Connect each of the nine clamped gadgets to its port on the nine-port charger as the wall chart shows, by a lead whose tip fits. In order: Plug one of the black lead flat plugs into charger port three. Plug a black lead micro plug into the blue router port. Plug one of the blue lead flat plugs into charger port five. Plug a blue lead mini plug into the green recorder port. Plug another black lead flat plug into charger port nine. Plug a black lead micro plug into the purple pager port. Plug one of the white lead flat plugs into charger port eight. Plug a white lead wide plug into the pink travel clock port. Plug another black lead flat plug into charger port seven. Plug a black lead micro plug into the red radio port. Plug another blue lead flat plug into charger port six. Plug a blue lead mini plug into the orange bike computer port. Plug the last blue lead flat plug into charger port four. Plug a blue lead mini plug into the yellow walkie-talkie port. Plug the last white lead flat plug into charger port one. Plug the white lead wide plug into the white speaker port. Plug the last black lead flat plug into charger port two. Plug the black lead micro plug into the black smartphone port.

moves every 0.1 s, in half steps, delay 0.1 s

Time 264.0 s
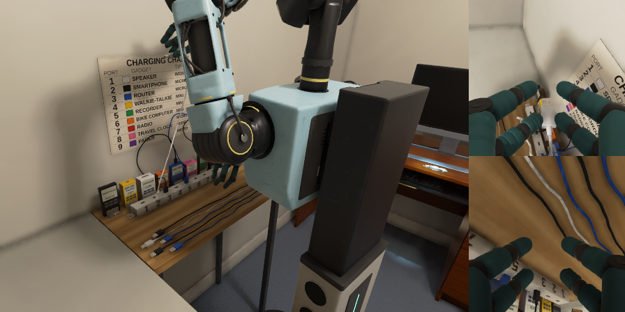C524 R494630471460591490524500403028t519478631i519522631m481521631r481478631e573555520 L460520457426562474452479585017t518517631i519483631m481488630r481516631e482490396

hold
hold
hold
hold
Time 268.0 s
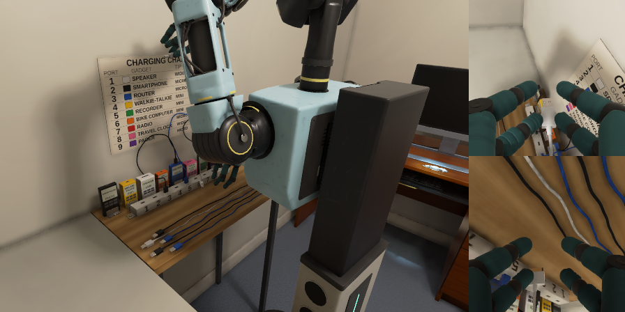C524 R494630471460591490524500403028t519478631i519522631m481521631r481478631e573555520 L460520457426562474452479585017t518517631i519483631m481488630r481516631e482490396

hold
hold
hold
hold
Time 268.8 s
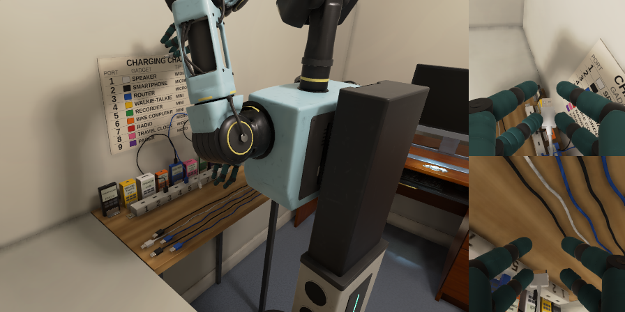C524 R494630471460591490524500403028t519478631i519522631m481521631r481478631e573555520 L460520457426562474452479585017t518517631i519483631m481488630r481516631e482490396

hold
hold
hold
hold
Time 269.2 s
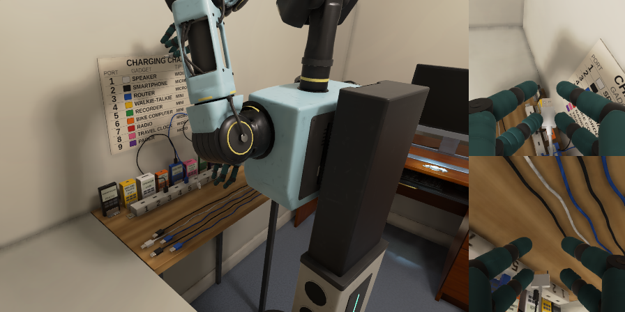C524 R494630471460591490524500403028t519478631i519522631m481521631r481478631e573555520 L460520457426562474452479585017t518517631i519483631m481488630r481516631e482490396

hold
hold
hold
hold
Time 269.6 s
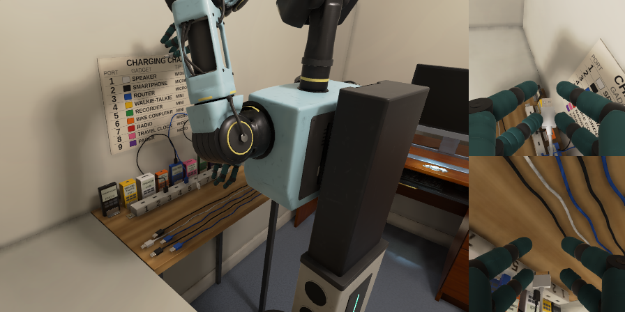C524 R494630471460591490524500403028t519478631i519522631m481521631r481478631e573555520 L460520457426562474452479585017t518517631i519483631m481488630r481516631e482490396

hold
hold
hold
hold
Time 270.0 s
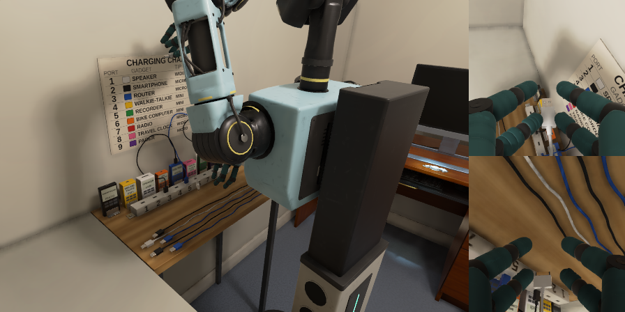C524 R494630471460591490524500403028t519478631i519522631m481521631r481478631e573555520 L460520457426562474452479585017t518517631i519483631m481488630r481516631e482490396

hold
hold
hold
hold
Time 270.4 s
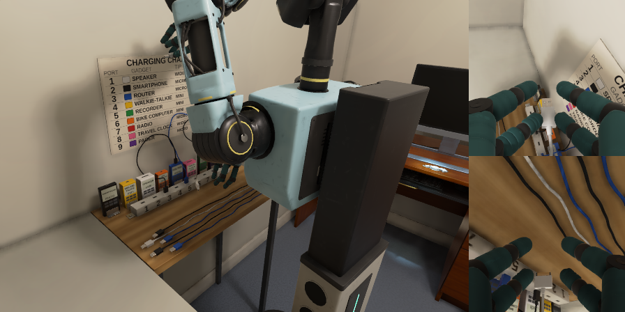C524 R494630471460591490524500403028t519478631i519522631m481521631r481478631e573555520 L460520457426562474452479585017t518517631i519483631m481488630r481516631e482490396

hold
hold
hold
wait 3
R460500495500490500500
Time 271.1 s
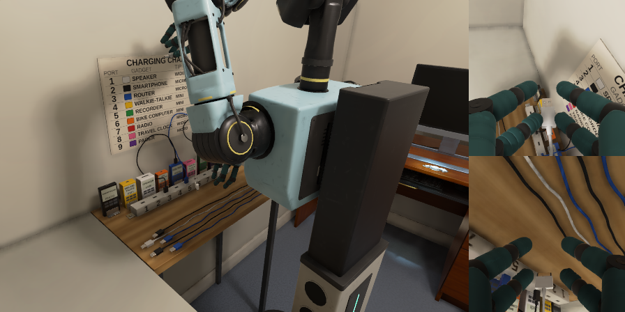C524 R494630471460591490524500403028t519478631i519522631m481521631r481478631e573555520 L460520457426562474452479585017t518517631i519483631m481488630r481516631e482490396

R424502490500484500500
R408502486502484501500
R423502484502490501500
R454500487
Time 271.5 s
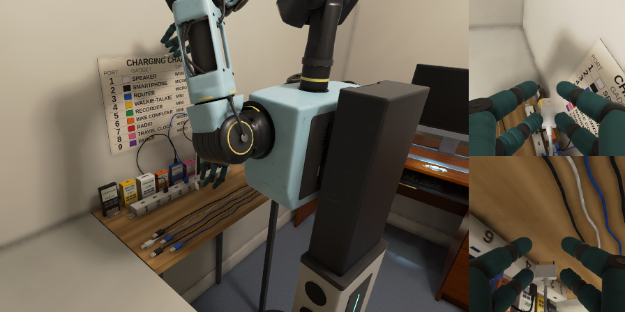C524 R483630469461591488531500405028t519478631i519522631m481521631r481478631e565555518 L459520457426562474452479585017t518517631i519483631m481488630r481516631e482490397

Re481494493
hold
hold
hold
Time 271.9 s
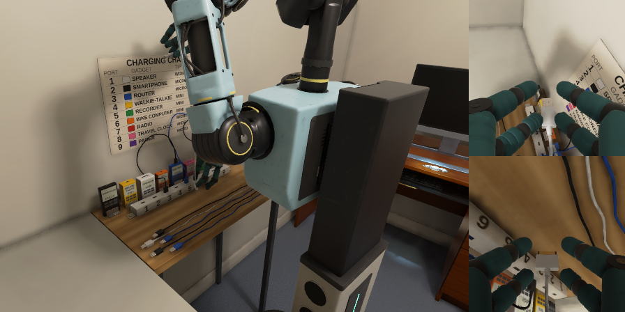C524 R479630468461591487532501405028t519478631i519522631m481521631r481478631e560555515 L460520456426562474452479585017t518517631i519483631m481488630r481516631e482490396

hold
hold
hold
hold
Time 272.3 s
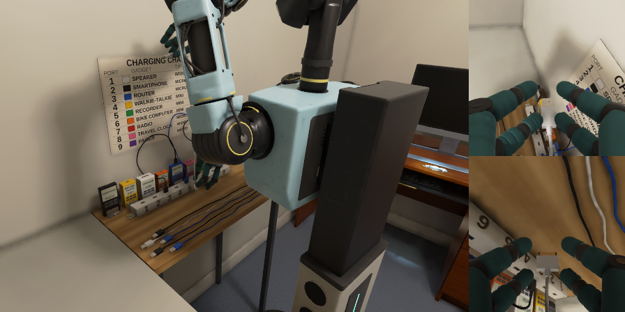C524 R478630468461591487532501405028t519478631i519522631m481521631r481478631e560555515 L459520456426562474452479585017t518517631i519483631m481488630r481516631e482490396

hold
hold
hold
R497500497
R495500496
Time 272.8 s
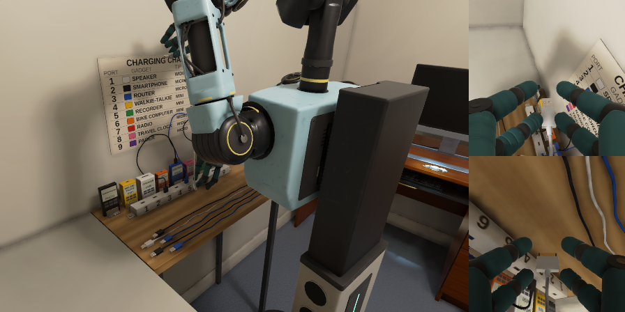C524 R479630468461591487532501405028t519478631i519522631m481521631r481478631e560555516 L460520456426562474452479585017t518517631i519483631m481488630r481516631e482490396

hold
R499500498
hold
R501500498
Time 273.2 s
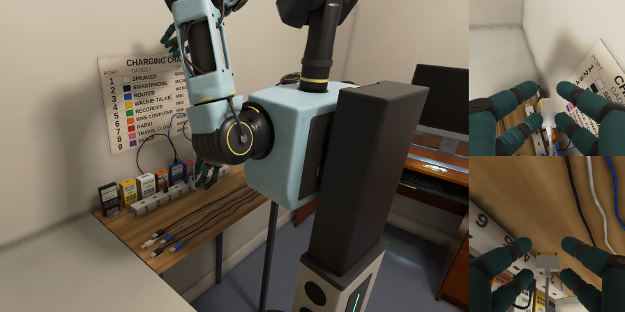C524 R478631468461591487532501405028t519478631i519522631m481521631r481478631e559555515 L459520456426562474452479585017t518517631i519483631m481488630r481516631e482490396

hold
hold
hold
hold
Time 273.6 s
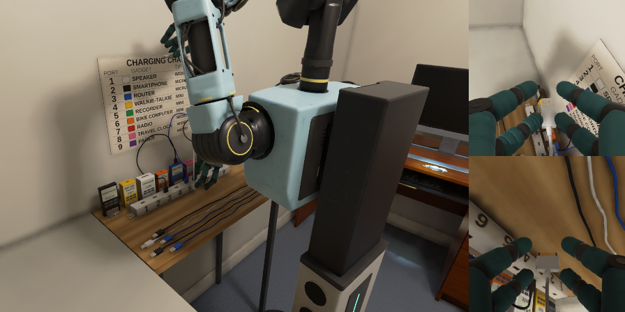C524 R478631468461591487532501405028t519478631i519522631m481521631r481478631e559555515 L460520456426562474452479585017t518517631i519483631m481488630r481516631e482490396

hold
R501500498498500508500
R502502499494500513500
R502502499494500515500
R502502499494500513500
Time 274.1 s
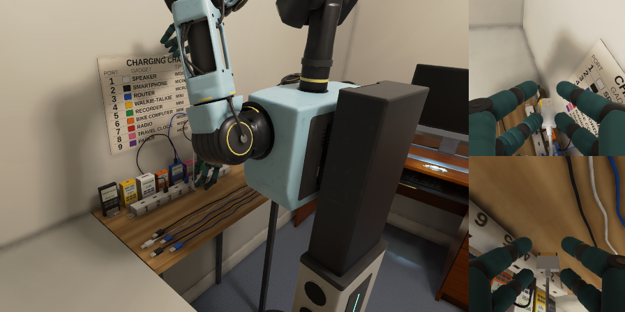C524 R477631468458590486532501405028t519478631i519522631m481521631r481478631e560556516 L459520456426562474452479585017t518517631i519483631m481488630r481516631e482490396

R502500499497500510500
hold
hold
R501500498
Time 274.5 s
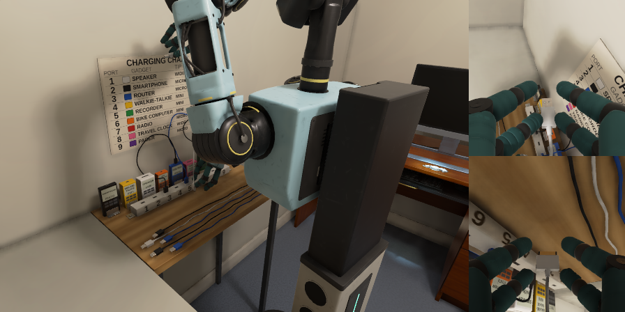C524 R478631468453587484532500405028t519478631i519522631m481521631r481478631e563558517 L460520457426562474452479585017t518517631i519483631m481488630r481516631e482490396

hold
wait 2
R497498497502498494500
R493498496504498487500
R491496495504498485500
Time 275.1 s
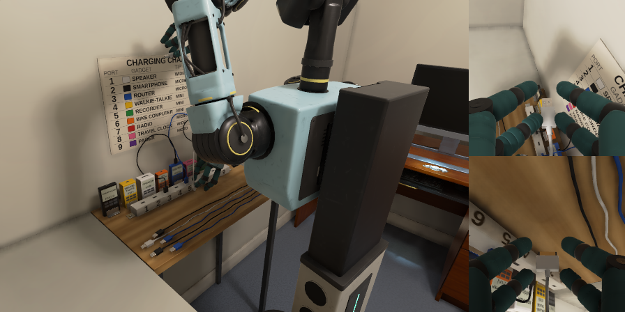C524 R477631468455588485533500406028t519478631i519522631m481521631r481478631e562557516 L460520457426562474452479585017t518517631i519483631m481488630r481516631e482490396

R492496493504498487500
R497496495503500490500
hold
R501498498
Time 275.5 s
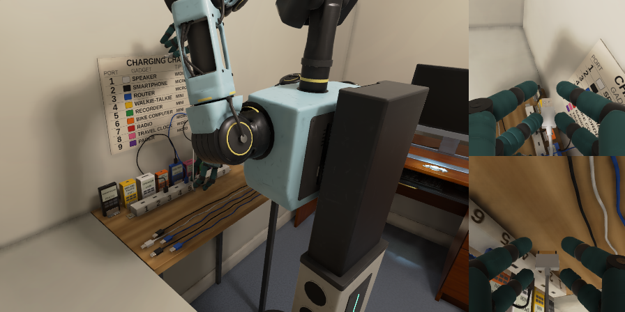C524 R476631467461591486533500406028t519478631i519522631m481521631r481478631e558556515 L459520456426562474452479585017t518517631i519483631m481488630r481516631e482490396

hold
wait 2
Rm500492500r500508500
Rm500490500r500510500
Rm500490500r500510500
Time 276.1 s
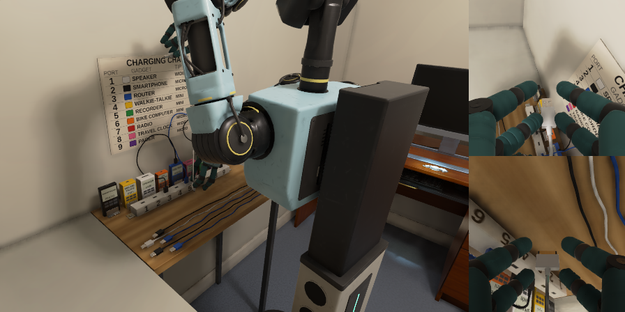C524 R476631467462591486533500406028t519478631i519522631m481519631r481481631e558556515 L460520456426562474452479585017t518517631i519483631m481488630r481516631e482490396

Rm500489499r500511499
Rm500491498r500510498
Rm500488497r500512497
Rm500487495r500513496
hold
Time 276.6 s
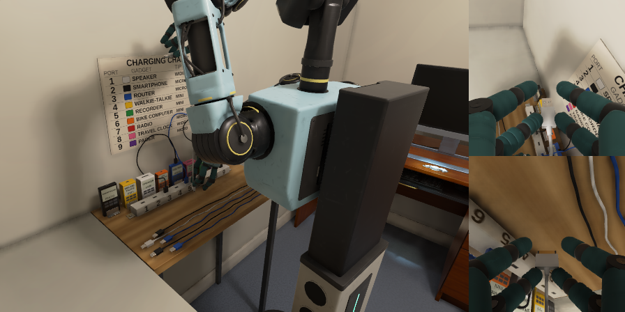C524 R476631467462591486533500406028t519478631i519522631m481512632r481487632e558556515 L460520456426562474452479585017t518517631i519483631m481488630r481516631e482490396

hold
hold
Rm500484493r500516493
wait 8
R512490503502510501500 L500508494511490497500
R520480510502520501500 L498518491520478495500
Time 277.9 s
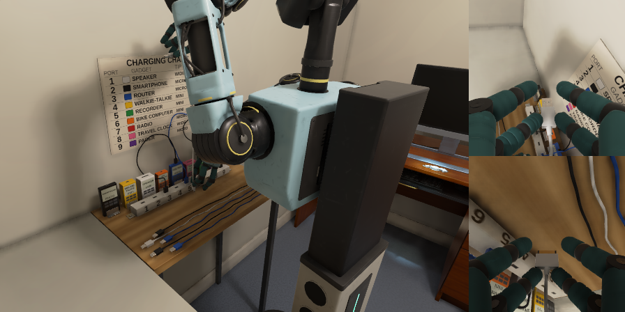C524 R476631467462591486533500406028t519478631i519522631m481512632r481487632e558556515 L460520456426562474452479585017t518517631i519483631m481488630r481516631e482490396

R525474514500526500500 L497524489529470494500
R525472514500528500500 L497526489531468492500
R525472514500530500500 L497526489531468492500e487498488
R527472516501530498500 L497528489531468492500e489498487
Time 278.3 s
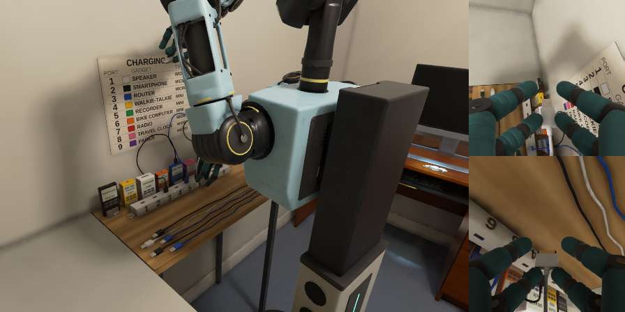C524 R480626470460591493518500402028t519478631i519522631m481512632r481487632e562553517 L459525455434570473437468571017t518517631i519483631m481488630r481516631e479490395

R527472516501530498500 L497528489531468492500
R525472515501530498500 L499526489531468492500e473504486
R525474515500530500500 L497526489532468490500e463508485
R522474517500530500500 L497528489532468490500e461510484
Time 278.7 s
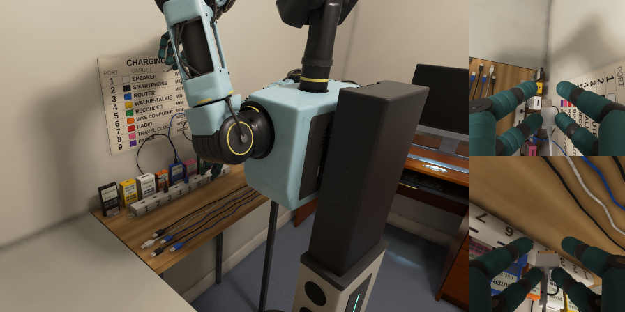C524 R484622473459591499502500400028t519478631i519522631m481512632r481487632e565551518 L459529454441576474425461554017t518517631i519483631m481488630r481516631e478490392

R522474517501528498500 L497528489531468492500e461512483
R522474517501528498500 L499528489529468492500e459514482
R521476521501528498500 L500528492529468492500e462514481
R516478523500530500500 L500528492531468492500e461516478
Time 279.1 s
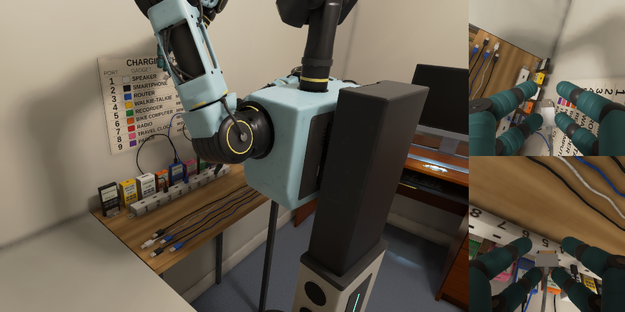C524 R488618476460592506484500401028t519478631i519522631m481512632r481487632e568548518 L458534452450584479415456530017t518517631i519483631m481488630r481516631e471492389

R504484528500530500500 L500528492531468492500e459518478
R494488529500530500500 L498528491531468492500e462518474
R482492528501530498500 L498528491532468490500e462520474
R476492526501530498500 L498528491532468490500e460524474
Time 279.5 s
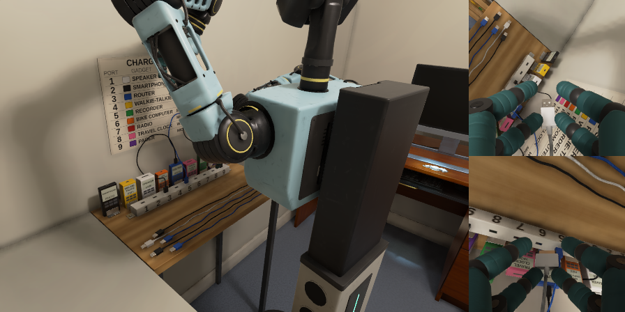C524 R489615481462592513467500406028t519478631i519522631m481512632r481487632e570547519 L458540451457589486410457505017t518517631i519483631m481488630r481516631e464494385

R472494525501530498500 L500530492531468492500e455528475
R470494525502530501500 L500530494529468492500e457530477
R469496522502530501500 L500528494529468492500e464528475
R467496522502528501500 L502528494532468490500e464528473
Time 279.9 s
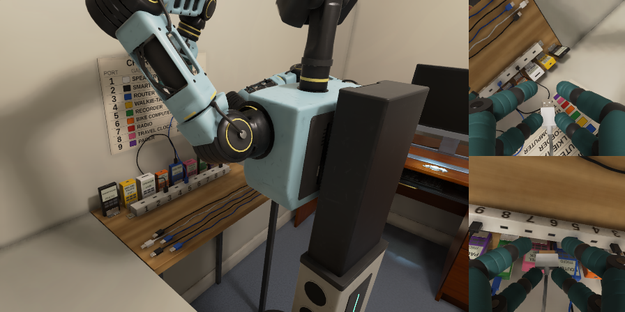C524 R485614486466592520450500413028t519478631i519522631m481512632r481487632e565547517 L458545451463593495409463479017t518517631i519483631m481488630r481516631e457499380

R464496525500526500500 L502528494531468492500e465530471
R458498531500520500500 L502528494531468492500e468530472
R451504540500514500500 L501528496531468492500e470532473
R448510543 L501528498531468492500e468536472
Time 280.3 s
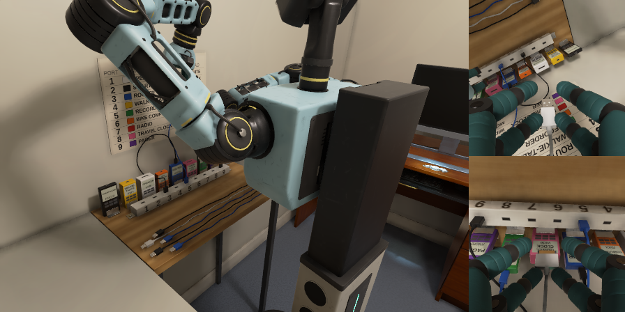C524 R478613491470592525437500422028t519478631i519522631m481512632r481487632e559547515 L458550450468594506414474456017t518517631i519483631m481488630r481516631e451504374

R453514541 L501528498531468492500
R463520535 L501528498529468492500
R474522524 L503526497531468492500e479530473
R482520518 L503524497529470492500e476536476
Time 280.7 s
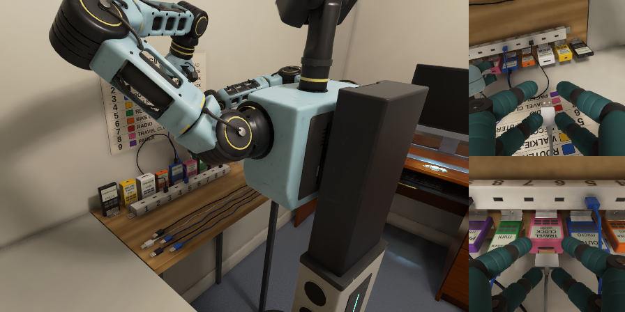C524 R469616498471592526435501424028t519478631i519522631m481512632r481487632e555549513 L457556450469593518424488436017t518517631i519483631m481488630r481516631e446509369

R491514508 L503518497521480493500
L502510499
hold
hold
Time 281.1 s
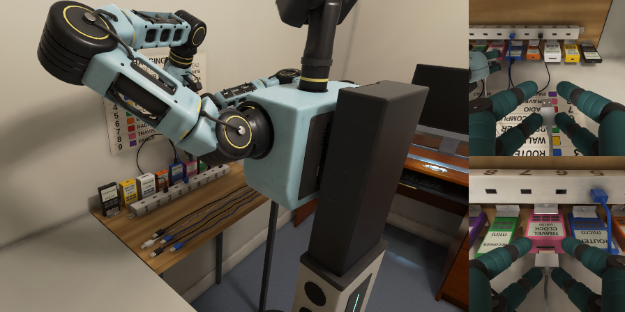C524 R467619500471592526435501424028t519478631i519522631m481512632r481487632e553551512 L457559450470592526434500425017t518517631i519483631m481488630r481516631e443514366

hold
hold
hold
hold
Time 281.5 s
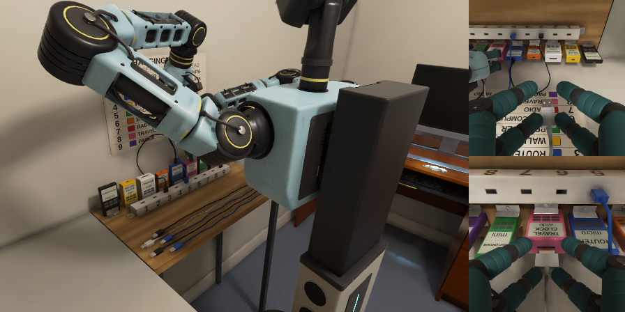C524 R467619500471592526435501424028t519478631i519522631m481512632r481487632e553551512 L457559450470592526433500425017t518517631i519483631m481488630r481516631e443514366

R502498501
R502500501501500502500
R504506499503500503500
R505512497505502504500
R502512501
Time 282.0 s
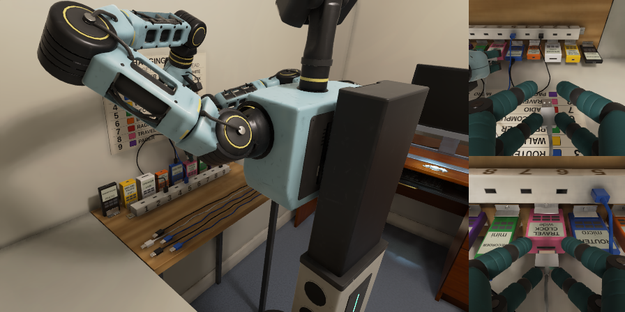C524 R467619500470591527435501424028t519478631i519522631m481512632r481487632e553551512 L457559450470592526433500425017t518517631i519483631m481488630r481516631e443514366

R499508502
R499504504
hold
hold
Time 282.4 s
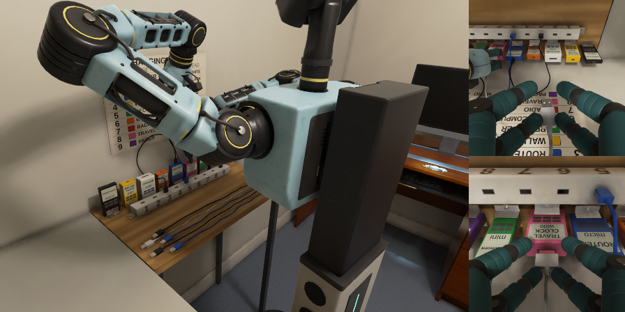C524 R467621501469591528434501425028t519478631i519522631m481512632r481487632e553552512 L457559450470592526433500425017t518517631i519483631m481488630r481516631e443514366

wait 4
R504498501
hold
hold
hold
R500502500
R499504502
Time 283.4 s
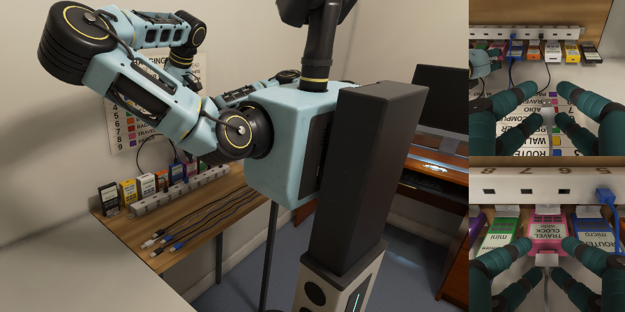C524 R467621501469591528434501425028t519478631i519522631m481512632r481487632e553552512 L457559450470592526433500425017t518517631i519483631m481488630r481516631e443514366

R497506503
R497506503
R499506502
R502508501
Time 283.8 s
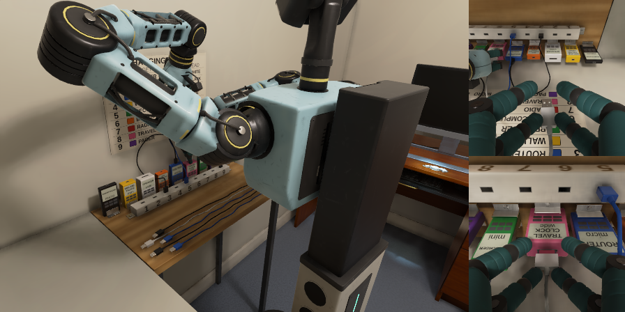C524 R466622502469591528434501425028t519478631i519522631m481512632r481487632e553553512 L457559450470592526433500425017t518517631i519483631m481488630r481516631e443514366

hold
hold
hold
hold
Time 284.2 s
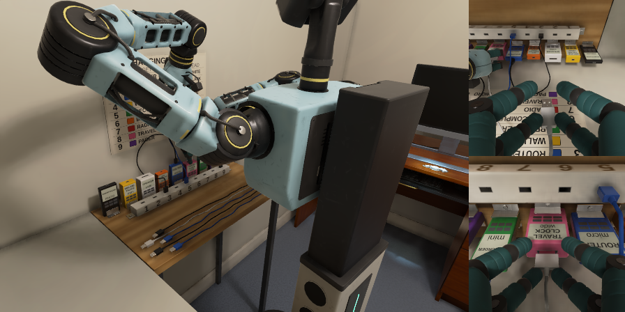C524 R466622502469591529434501425028t519478631i519522631m481512632r481487632e553553512 L457559450470592526433500425017t518517631i519483631m481488630r481516631e443514366

hold
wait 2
R502502499
R503500497
hold
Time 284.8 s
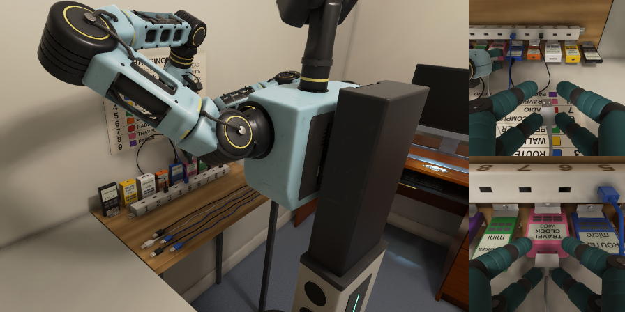C524 R466622502469591529434501425028t519478631i519522631m481512632r481487632e553553512 L457559450470592526433500425017t518517631i519483631m481488630r481516631e443514366

R501502496
R501504496
hold
hold
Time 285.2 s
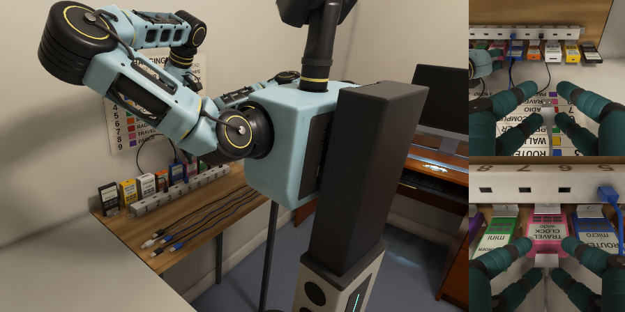C524 R466622502469591529434501425028t519478631i519522631m481512632r481487632e552553512 L457559450470592526433500425017t518517631i519483631m481488630r481516631e443514366

R502506499
hold
hold
R502502499498502499500
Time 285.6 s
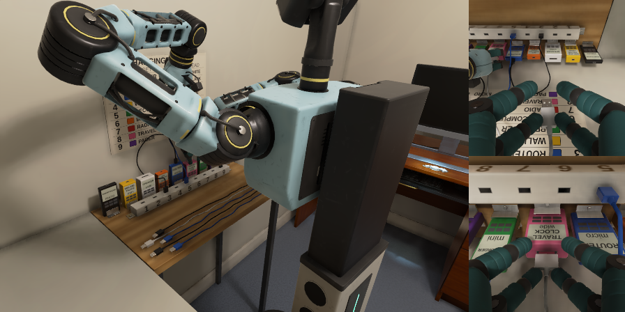C524 R466622502469591529434501425028t519478631i519522631m481512632r481487632e552553512 L457559450470592526433500425017t518517631i519483631m481488630r481516631e443514366

R502498499498504499500
hold
R502496499500504500500
R502498499
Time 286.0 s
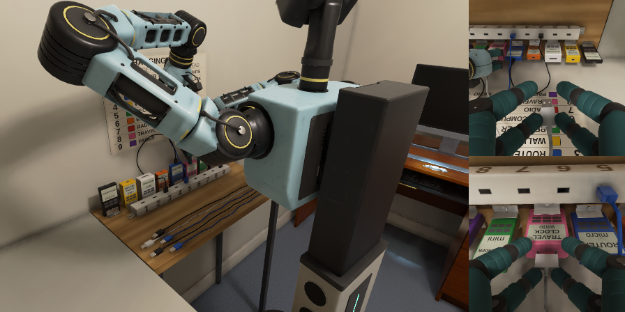C524 R466622502470591529433501426028t519478631i519522631m481512632r481487632e552553512 L457559450470592526433500425017t518517631i519483631m481488630r481516631e443514366

hold
hold
R502502499500498500500
R502504499500496500500
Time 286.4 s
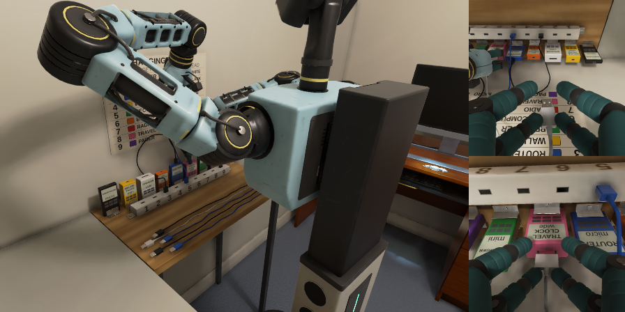C524 R466622502470591529432501427028t519478631i519522631m481512632r481487632e552553511 L457559450470592526433500425017t518517631i519483631m481488630r481516631e443514366

R502506499500494500500
R502508499
R502508501498500499500
R502508501498504499500
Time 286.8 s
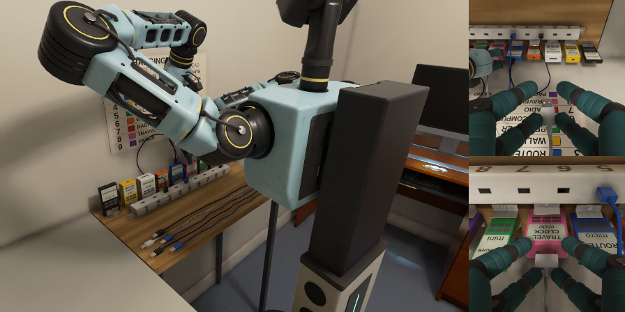C524 R466622501469590529434501425028t519478631i519522631m481512632r481487632e552553512 L457559450470592526433500425017t518517631i519483631m481488630r481516631e443514366

R502510501499502498500
R502510501501498498500
R502510499
R502510499500500500500
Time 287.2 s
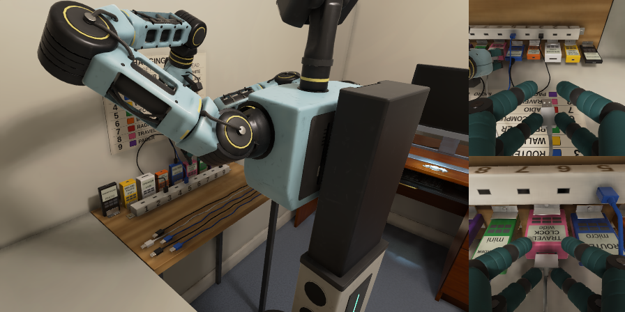C524 R466623502469591529433501425028t519478631i519522631m481512632r481487633e552554511 L457559450470592526433500425017t518517631i519483631m481488630r481516631e443514366

Re496498499
hold
hold
hold
